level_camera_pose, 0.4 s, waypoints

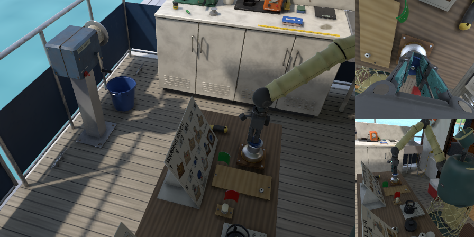R 353 995 954, 0 100 0, 28 0 96, 19. Camera 1960, 0 68 74, 100 0 0
R588749489500600500528500596019

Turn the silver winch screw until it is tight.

R589749485500600499440500580019
